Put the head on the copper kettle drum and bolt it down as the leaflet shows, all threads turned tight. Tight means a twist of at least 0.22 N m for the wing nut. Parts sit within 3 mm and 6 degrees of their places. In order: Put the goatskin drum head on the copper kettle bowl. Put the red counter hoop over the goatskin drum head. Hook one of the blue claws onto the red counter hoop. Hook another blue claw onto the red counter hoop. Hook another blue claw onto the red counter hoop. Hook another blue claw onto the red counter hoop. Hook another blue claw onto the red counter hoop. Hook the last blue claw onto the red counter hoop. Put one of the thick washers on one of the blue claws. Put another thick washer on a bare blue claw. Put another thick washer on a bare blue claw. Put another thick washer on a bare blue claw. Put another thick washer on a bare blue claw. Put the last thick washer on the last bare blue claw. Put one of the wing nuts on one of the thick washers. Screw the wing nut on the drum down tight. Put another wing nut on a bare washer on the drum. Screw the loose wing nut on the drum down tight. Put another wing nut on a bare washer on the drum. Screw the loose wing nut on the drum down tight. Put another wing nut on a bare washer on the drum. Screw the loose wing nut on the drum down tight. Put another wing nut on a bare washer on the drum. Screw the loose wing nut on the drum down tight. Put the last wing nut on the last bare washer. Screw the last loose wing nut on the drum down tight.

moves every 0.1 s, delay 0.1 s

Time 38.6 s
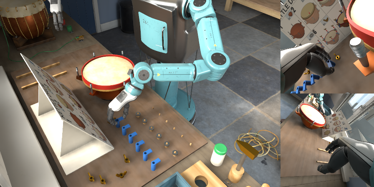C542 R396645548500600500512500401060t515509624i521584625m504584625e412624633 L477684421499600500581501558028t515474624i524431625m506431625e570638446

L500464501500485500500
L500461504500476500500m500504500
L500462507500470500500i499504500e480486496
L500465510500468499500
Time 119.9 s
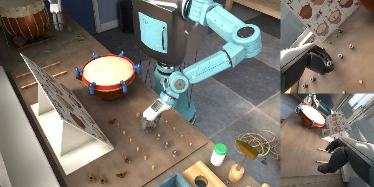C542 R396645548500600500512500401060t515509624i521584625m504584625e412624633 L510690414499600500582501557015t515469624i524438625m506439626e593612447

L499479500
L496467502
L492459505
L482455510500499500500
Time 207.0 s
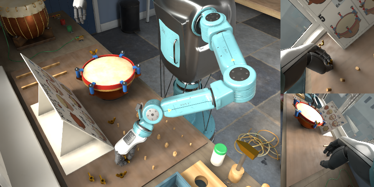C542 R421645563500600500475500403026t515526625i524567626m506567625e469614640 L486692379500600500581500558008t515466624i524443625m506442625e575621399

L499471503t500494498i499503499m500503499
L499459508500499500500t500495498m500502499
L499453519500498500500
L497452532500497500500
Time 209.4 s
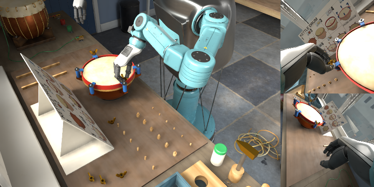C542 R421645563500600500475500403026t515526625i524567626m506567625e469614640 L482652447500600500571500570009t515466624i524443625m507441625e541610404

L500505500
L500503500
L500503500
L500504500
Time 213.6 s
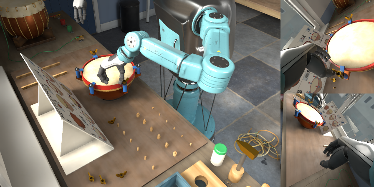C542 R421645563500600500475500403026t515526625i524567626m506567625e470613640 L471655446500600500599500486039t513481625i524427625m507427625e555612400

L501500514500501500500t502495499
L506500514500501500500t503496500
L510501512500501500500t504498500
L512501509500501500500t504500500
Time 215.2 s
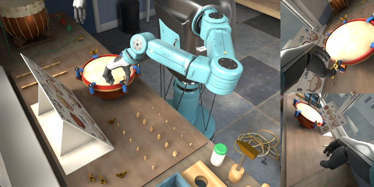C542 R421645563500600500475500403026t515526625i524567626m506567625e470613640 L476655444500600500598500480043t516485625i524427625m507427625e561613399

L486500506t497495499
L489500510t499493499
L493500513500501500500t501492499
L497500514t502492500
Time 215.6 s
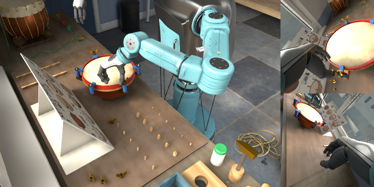C542 R421645563500600500475500403026t515526625i524567626m506567625e470613640 L471655446501600500598499478041t511483624i524427625m507427625e555613400

L501499514500501501500t504493500e495495501
L505500514500501501500t505495500e497496501
L509500512500501500500t505497500
L513501508t506499500
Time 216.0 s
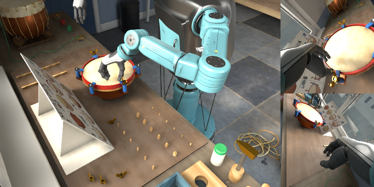C542 R421645563500600500475500403026t515526625i524567626m506567625e469614640 L472655452500600500597500477034t512476624i524427625m507427625e552612401

L515501504500501500500t505501501
L514501500t505503501
L513501495500501500500t503505501
L511500491t501506501
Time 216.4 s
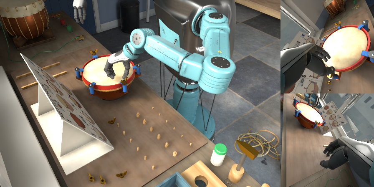C542 R421645563500600500475500403026t515526625i524567626m506567625e470614640 L477655453500600500597500475032t518474624i524427625m507427625e556613400

L508500487500501500500t499507501
L503500486t498506500
L498501485500501500500t497506500
L494501487t496505500
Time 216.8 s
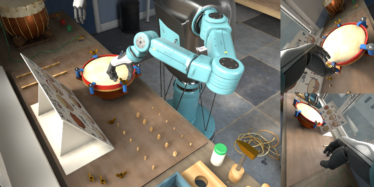C542 R421645563500600500475500403026t515526625i524567626m506567625e470614640 L480655448500600500597500474037t519478625i524427625m507427625e562613399

L491500489500501500500t495504500
L488500493500502500500t494501500
L485500497
L485500501t495496499
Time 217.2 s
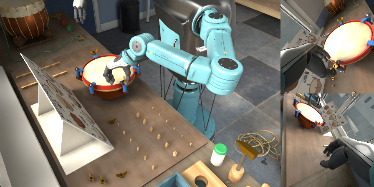C542 R421645563500600500475500403026t515526625i524567626m506567625e470614640 L476656444500600500596500472043t516485625i524427625m507427625e561613399

L487499506500501500500t497495499
L490499510t499493499
L493499513500501500500t501493500
L497500514500501500500t503493500
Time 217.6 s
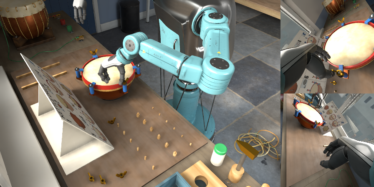C542 R421645563500600500475500403026t515526625i524567626m506567625e469614640 L471655447500600500596500471041t511483624i524427625m507427625e555614400

L501500515500501500500t504493500
L506500514500501500500t504495500
L510500512500501500500t505496500
L513501508500501500500e507496499
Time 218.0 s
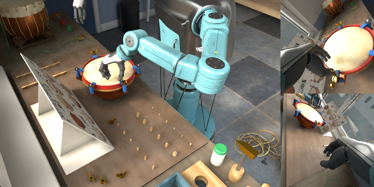C542 R421645563500600500475500403026t515526625i524567626m506567625e469614640 L472655453500600500595500470034t512476624i524427625m507427625e552614401

L514501504500501500500t505501500
L514501499500501500500t505503500
L513501494t504505500
L511501490500501500500t502506501
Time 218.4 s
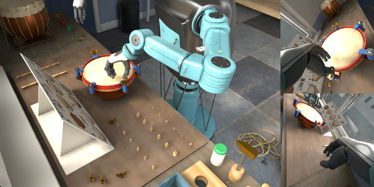C542 R421645563500600500475500403026t515526625i524567626m506567625e470613640 L478655454500600500595500468032t517473624i524427625m507427625e556613400

L508500488t499507501
L503500486500501500500t498506501
L498500485t496506501
L494500487500501500500
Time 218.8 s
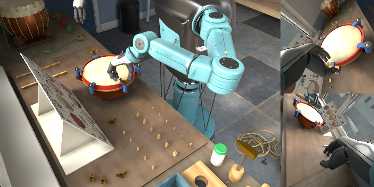C542 R421645563500600500475500403026t515526625i524567626m506567625e470613640 L480655448500600500594500467037t519479624i524427625m507427625e562613399

L490500491500501500500t495504500
L496499496500501500500t494502500
L509496501t494499499
L515495502t494497499
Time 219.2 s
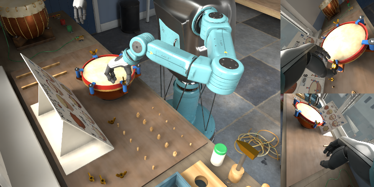C542 R421645563500600500475500403026t515526625i524567626m506567625e470613640 L479655446500600500594500466042t516484625i524427625m507427625e562613399

L510497503t499497499
Lt501497500
Lt502498500
hold
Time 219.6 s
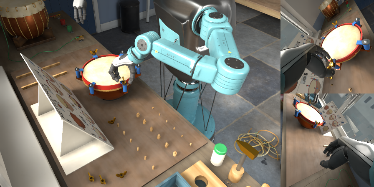C542 R421645563500600500475500403026t515526625i524567626m506567625e470613640 L482654446500600500594500466038t514480624i524427625m507427625e565613399

Lt501493500i497507500m497507500
Lt501490500i497506501m497508500
Li498506501m498508500
Li499505500
hold
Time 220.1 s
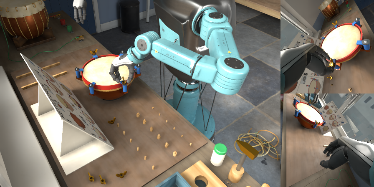C542 R421645563500600500475500403026t515526625i524567626m506567625e470613640 L482654446500600500594500466023t515471624i522432626m504434625e565613399

hold
hold
Li500501500
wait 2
L500500500500516500500
L499500500500533500500
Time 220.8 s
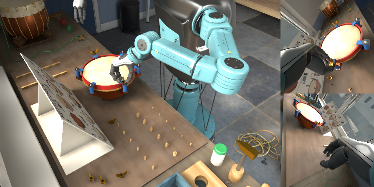C542 R421645563500600500475500403026t515526625i524567626m506567625e470613640 L482654446500600500594500466018t516470624i521437625m504436625e565613399

L498500500500540500500
L499501501500540500500t499500500
L499501501500541500500t497499500
L500501501500540500500t496499500i501502499e472502504
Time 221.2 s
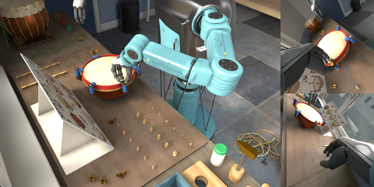C542 R421645563500600500475500403026t515526625i524567626m506567625e470613640 L482654447500600500565500424020t517470624i521436626m504436625e560614399

L500500501500533500500t494498500i501503499
L500500501500526500500t493497500
L500500501500523500500t491496499i501504499
L500501500500522500500
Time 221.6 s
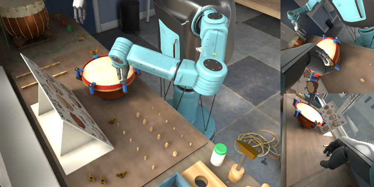C542 R421645563500600500475500403026t515526625i524567626m506567625e469614640 L481654447500600500522500402020t516471625i521436625m504436625e550615401

L500501500500522500500
L500500501500522500500t500499499i499501500
L500500501500522500500t500499498i499502500
L500501501500522500500t499498497i499503500e481497508
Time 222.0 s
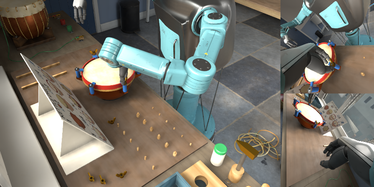C542 R421645563500600500475500403026t515526625i524567626m506567625e469614640 L482654447500600500490500400020t516471625i521435626m504436625e542617404

L501501500499522500500t495496497i501505499
L501500500499520500500t489494497i502506499
L501500500500513500500t484492498i503507498
hold
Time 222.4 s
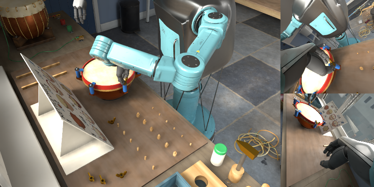C542 R421645563500600500475500403026t515526625i524567626m506567625e470613640 L481654448500600500461500408021t520472623i520435626m504436625e535616408

Lt491493499i502502499
Lt491493498i501503499
Lt490493498i501504498
L501500500499489500500t495497499i501503499
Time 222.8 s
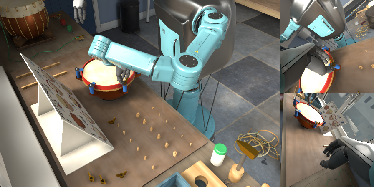C542 R421645563500600500475500403026t515526625i524567626m506567625e470613640 L481654447500600500458500409020t518471624i521435626m504436625e534616408

L500501499499467500500t500501500i500501500
L500495499500463500500t501502500i500499501m500499500
L500484499501479500500t502503500i499497500m500498500e517491493
L499471498501490500500t500503500i500496500m500496500
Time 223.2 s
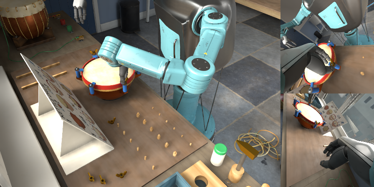C542 R421645563500600500475500403026t515526625i524567626m506567625e470613640 L482653447500600499495499400021t517472624i521435626m504436625e542616404

L500461496500489500500t499502500i501498500m501497500
L501461484500482500500t498501500i502499500m502498500
L500469469500476500500i502500500
L499484457500471500500
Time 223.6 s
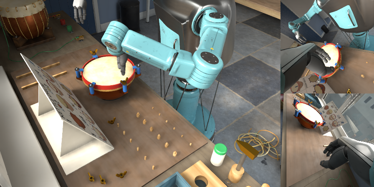C542 R421645563500600500475500403026t515526625i524567626m506567625e470613640 L481638442500600500516500401026t516474624i522432626m505433625e546610403

L499500453500469500500i501500500
L499512455500468500500e531502494
L498517458500468500500t499500500e530502496
L498518460500468501500
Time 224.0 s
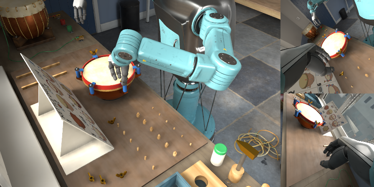C542 R421645563500600500475500403026t515526625i524567626m506567625e469614640 L481639423501600500558500419027t516474624i524432626m506432625e558609400

L499518463499468501500
L499520464499468500500
L497520465500468500500
L497520465500468500500
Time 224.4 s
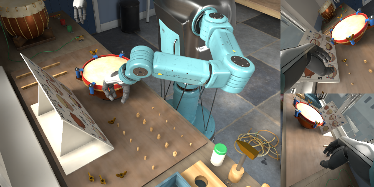C542 R421645563500600500475500403026t515526625i524567626m506567625e470614640 L479646408500600500589500454027t515474624i524432626m506432625e568611399

L497520465499468500500
L497520465499467500500
L496521465500467500500
L495522465500468500500e498501500
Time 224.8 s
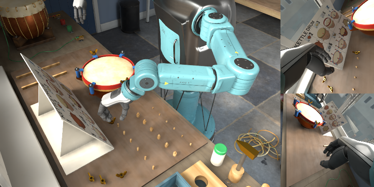C542 R421645563500600500475500403026t515526625i524567626m506567625e469614640 L478655393501600500600499501027t515474624i524432626m506432625e572613399

L494522464499468500500
L493523464499468500500
L492526463499468500500
L490528463499469500500
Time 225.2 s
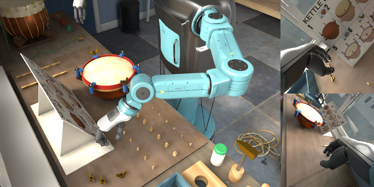C542 R421645563500600500475500403026t515526625i524567626m506567625e469614640 L475665377501600501589499546027t515474624i524432626m506432625e569614399

L488529464499471500500
L488530468500476500500
L488528474500481500500
L489523480499486500500
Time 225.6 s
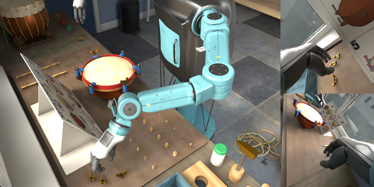C542 R421645563500600500475500403026t515526625i524567626m506567625e469614640 L470677363500600501565499576027t515474624i524432626m506432625e558618400

L491519488499491500500
L494513494499495500500
L497507498
hold
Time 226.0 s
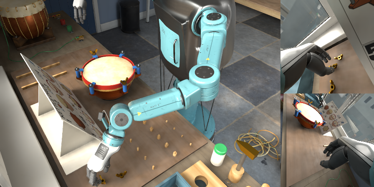C542 R421645563500600500475500403026t515526625i524567626m506567625e469614640 L467684358500600500555500583027t515474624i524432626m506432625e549622402

hold
hold
hold
L500507499e498499501
L500514499
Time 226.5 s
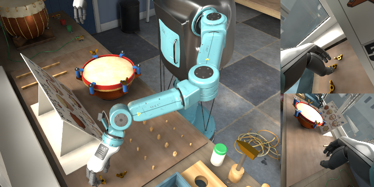C542 R421645563500600500475500403026t515526625i524567626m506567625e469614640 L467684358500600500555500583027t515474624i524432626m506432625e548623402

L501516499500499500500
L501515500
L500511500
L500507500
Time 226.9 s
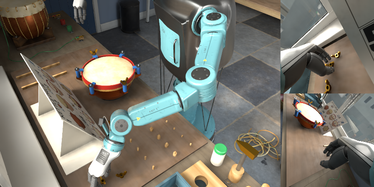C542 R421645563500600500475500403026t515526625i524567626m506567625e470614640 L467691358500600500555500584027t515474624i524432626m506432625e547624403

L500504500
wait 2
Lt500498500i500503500m500503500
Lt500496500i500505500m500505500
hold
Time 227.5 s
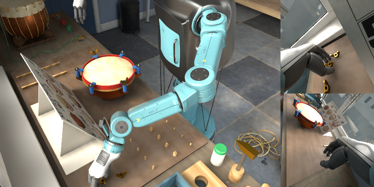C542 R421645563500600500475500403026t515526625i524567626m506567625e470613640 L467692358500600500555500584026t515474624i524433626m506433625e547625403

Lt500496500i500506500m500505500
Lt500496500i500506500m500505500
Lt500496500i500506500m500505500
Lt500496500i500506500m500505500
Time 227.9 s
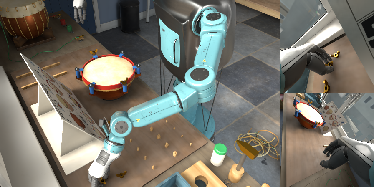C542 R421645563500600500475500403026t515526625i524567626m506567625e470613640 L467692358500600500555500584016t515470624i524439626m506439625e547625403

Lt500496500
Lt500499499i500502499m500501499
Lt500495498i499503498m500502498
Lt500492497i499503498m500504497
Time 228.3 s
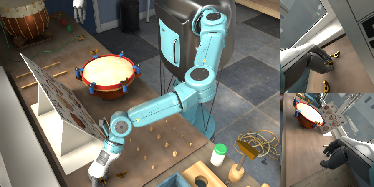C542 R421645563500600500475500403026t515526625i524567626m506567625e470613640 L467691358500600500555500584010t515467625i524443626m506442626e547625403

Lm500504498
hold
Lm500503499
Lt500494499
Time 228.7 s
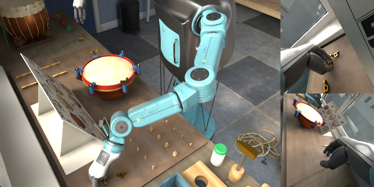C542 R421645563500600500475500403026t515526625i524567626m506567625e470613640 L467692358500600500555500584008t515466624i524444625m506443625e547625403

hold
hold
L500501500
hold
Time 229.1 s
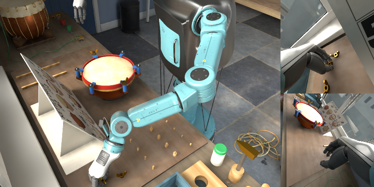C542 R421645563500600500475500403026t515526625i524567626m506567625e470613640 L467692358500600500555500584008t515466624i524444625m506442625e547625403

hold
L500499500
L500490500
L500477501
L500463504
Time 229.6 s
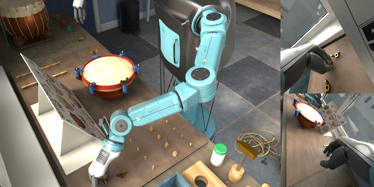C542 R421645563500600500475500403026t515526625i524567626m506567625e470614640 L467689358500600500555500584008t515466624i524444625m506442625e547625403

L501454509
L503450520
L505449532e517478495
L505455544e515480496
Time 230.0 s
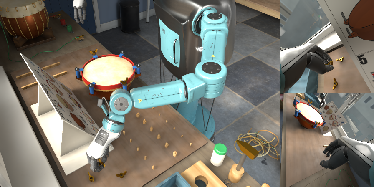C542 R421645563500600500475500403026t515526625i524567626m506567625e470613640 L468670364500600500555500584008t515466624i524444625m506442625e552618401

L506464553e513485498
L506473558501502499500e508490499
L506477561501505500500e506492499
L505484563501508499500e501494500
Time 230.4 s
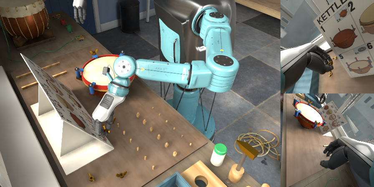C542 R421645563500600500475500403026t515526625i524567626m506567625e470613640 L471655386500600500556501583008t515466624i524444625m506442625e558611400

L504487564501511499500e499494500
L504488565501513499500e494494501
L504490565501515499500e489495502
L502490565501517500500e486493503
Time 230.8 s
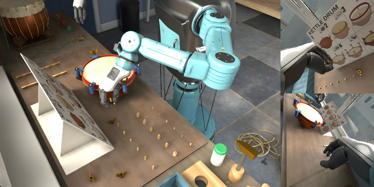C542 R421645563500600500475500403026t515526625i524567626m506567625e469614640 L474649413500600500569500572008t515466624i524444625m506442625e558609400

L503491565501518500500
L502491565500518499500
L502491565500518499500
L501492565501519500500t500493498i500502500e468489512
